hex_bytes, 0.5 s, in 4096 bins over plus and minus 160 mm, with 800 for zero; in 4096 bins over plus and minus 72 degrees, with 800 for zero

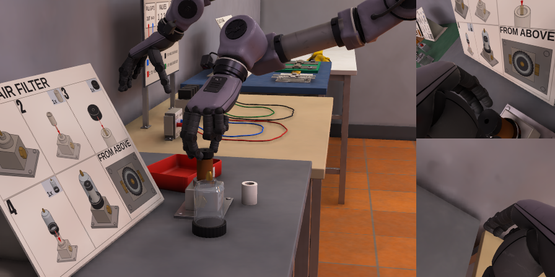R -150 237 1565, 0 100 0, -94 0 34, 96, tips 15 -12 123, 26 105 124, 5 106 125, -16 106 122, -40 102 103. L -7 293 1181, 1 100 0, 61 -1 80, 40, tips 15 -19 124, 23 -74 126, 5 -74 125, -11 -40 66, -27 -38 59. Base. Camera 410, 0 23 97, 100 0 0

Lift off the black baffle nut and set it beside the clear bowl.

8008008008008008000008008008008008008008008008008008008008008008007EB8098017FD7FDE53950800800800800800800800800800800800800800800800800800800
